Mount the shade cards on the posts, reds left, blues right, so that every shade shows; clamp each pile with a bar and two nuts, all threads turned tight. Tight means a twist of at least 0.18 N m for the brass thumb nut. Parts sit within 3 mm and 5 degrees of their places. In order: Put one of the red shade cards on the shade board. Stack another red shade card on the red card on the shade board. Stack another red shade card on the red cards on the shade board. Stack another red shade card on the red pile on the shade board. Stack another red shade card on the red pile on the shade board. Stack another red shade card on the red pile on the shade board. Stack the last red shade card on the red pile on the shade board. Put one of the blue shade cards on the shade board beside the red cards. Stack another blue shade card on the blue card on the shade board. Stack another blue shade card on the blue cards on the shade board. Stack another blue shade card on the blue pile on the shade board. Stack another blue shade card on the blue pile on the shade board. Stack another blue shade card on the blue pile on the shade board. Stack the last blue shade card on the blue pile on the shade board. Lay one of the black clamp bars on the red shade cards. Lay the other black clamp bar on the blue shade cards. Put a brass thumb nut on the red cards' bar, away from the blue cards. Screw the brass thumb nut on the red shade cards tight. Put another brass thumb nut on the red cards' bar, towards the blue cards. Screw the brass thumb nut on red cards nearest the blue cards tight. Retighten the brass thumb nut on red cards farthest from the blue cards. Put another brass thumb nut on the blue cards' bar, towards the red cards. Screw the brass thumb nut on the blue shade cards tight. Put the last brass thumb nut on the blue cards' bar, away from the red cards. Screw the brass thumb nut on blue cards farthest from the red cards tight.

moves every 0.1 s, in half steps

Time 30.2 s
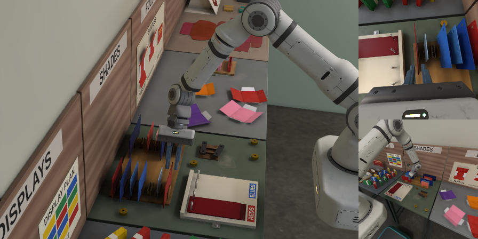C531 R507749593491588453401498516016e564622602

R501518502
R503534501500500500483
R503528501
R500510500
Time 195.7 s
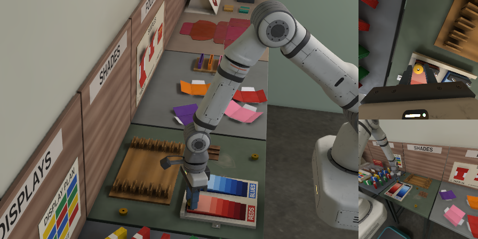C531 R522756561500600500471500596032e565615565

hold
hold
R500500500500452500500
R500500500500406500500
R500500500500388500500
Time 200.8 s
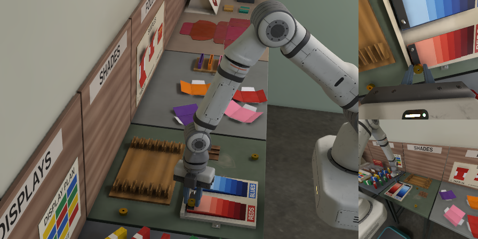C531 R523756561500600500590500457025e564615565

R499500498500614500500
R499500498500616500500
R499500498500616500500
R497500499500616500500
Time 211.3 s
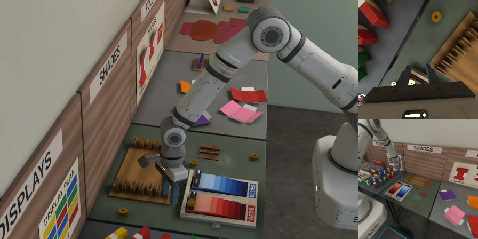C531 R503752559500600500448500585040e562618565

R390514492500468500500
R393518492498468501500
R395522493498468501500
R410524494500466500500
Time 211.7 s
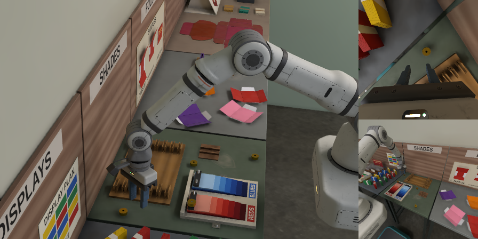C531 R480756558500600500429500571040e552634564

R429526494500466500500
R456520496499474503500
R477512500499484503500
R490504499
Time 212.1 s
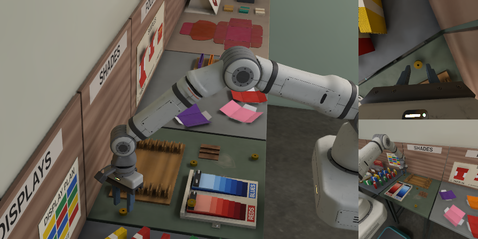C531 R472759557500600500418500558040e547646564

R499502498500498500500
hold
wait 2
R500500500
R500506500
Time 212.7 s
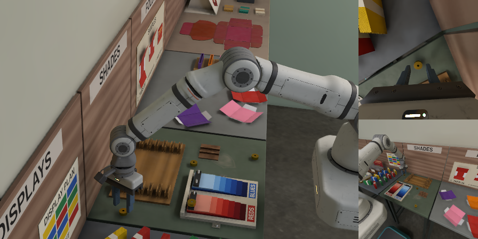C531 R472760557500600500418500557040e547646564

R500516500
R502524499
R502524499
R500518500
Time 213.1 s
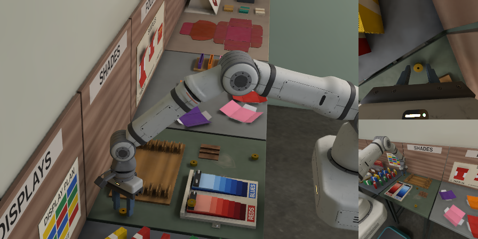C531 R472764557500600500418500557040e546649564

R500508500
R500502500
R500498500500500500460
hold
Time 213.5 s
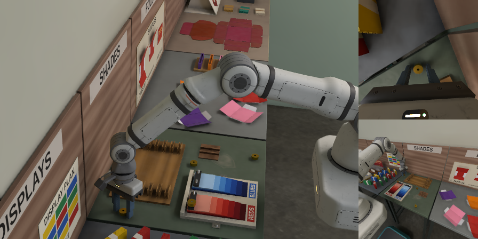C531 R472765557500600500418500557040e546650564

hold
hold
hold
hold
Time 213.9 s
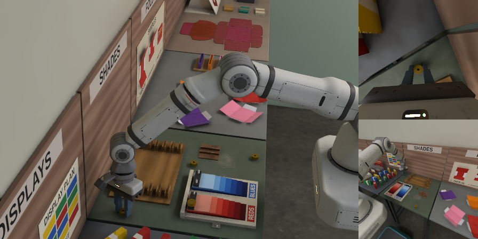C531 R472765557500600500418500557023e546650564

hold
R503492501500498500500
R508484502500494500500
R525472506500486500500
R543466514500480500500
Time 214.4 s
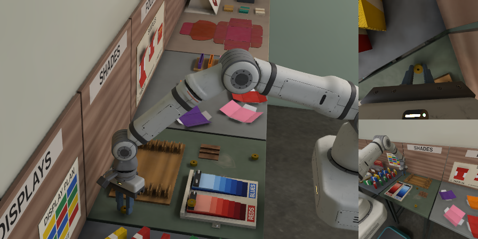C531 R474762558500600500415500553023e547646564

R565464522500472500500
R583466525500468500500
R594470528500468500500
R597474530499470498500
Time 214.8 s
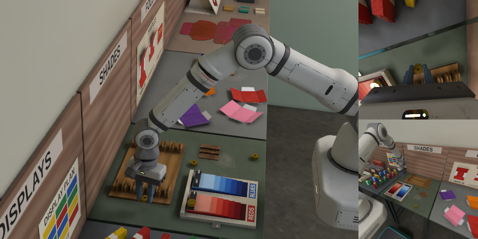C531 R490755563499600500406499534023e555629567

R600478534501470497500
R598480532502468499500
R597484530500468500500
R592488529499468498500
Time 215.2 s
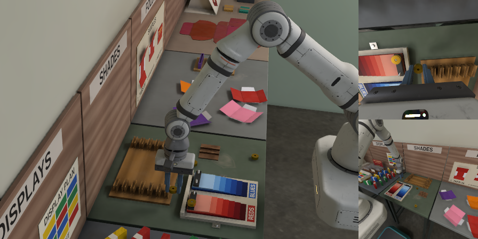C531 R508751568499600500401499514023e564615571

R575496525501466497500
R558502519502468499500
R537506511500476500500
R519504505500476500500
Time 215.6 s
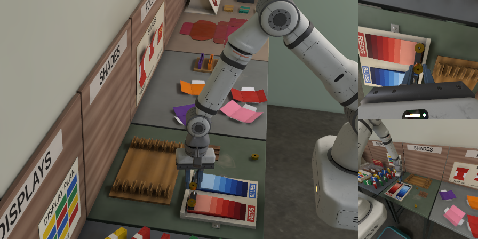C531 R524751573499600500401499489023e568610573

R505502501499448498500
R500500500499416498500
R500500500500398500500
R500500500500392500500
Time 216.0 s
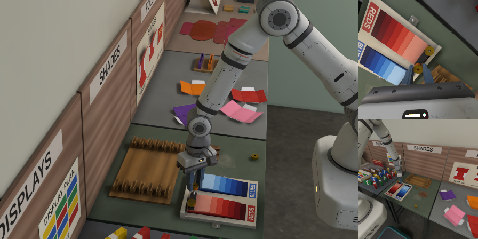C531 R525752574500600500420500440023e568610573

R500500500500392500500
R500500500500394500500
R500500500500394500500
R500498500500392500500
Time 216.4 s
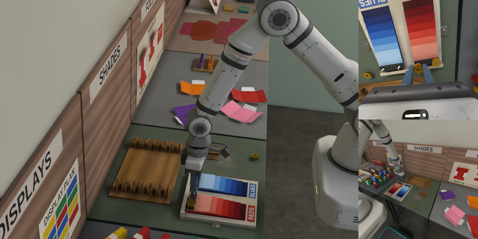C531 R525752574500600500486500401023e568610573

R500500500500392500500
R500500500500392500500
R500500500500392500500
R500498500500392500500
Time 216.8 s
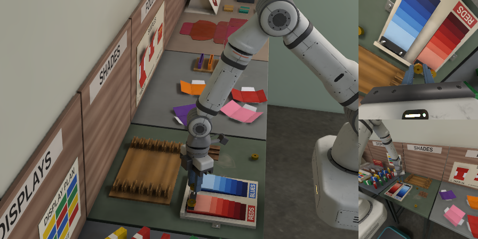C531 R525752574500600500561500421023e568611573

R500498500500394500500
R502500499500394500500
R502500499500392500500
R500500500500392500500
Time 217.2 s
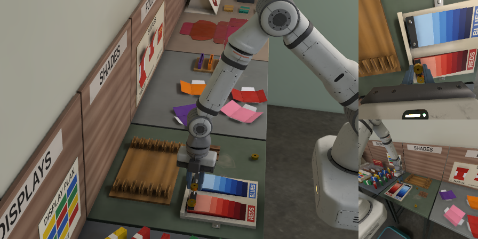C531 R525752574500600500597500477023e568610573

R500498500500392500500
R500498500500392500500
R500500500500392500500
R500500500499394498500
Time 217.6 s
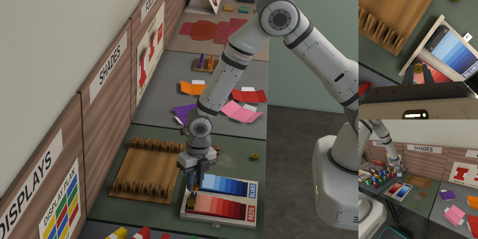C531 R525752574500600500579500561023e568610573

R500500500499394498500
R501498502498400501500
R501498502498436501500
R500500500500476500500
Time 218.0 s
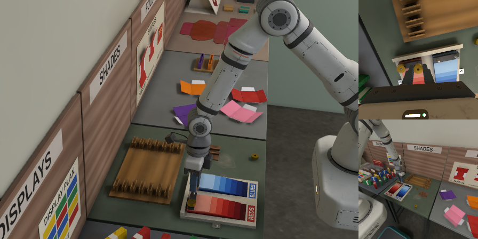C531 R525752574500600500528500596023e568610573

hold
hold
R502502499
R502506499
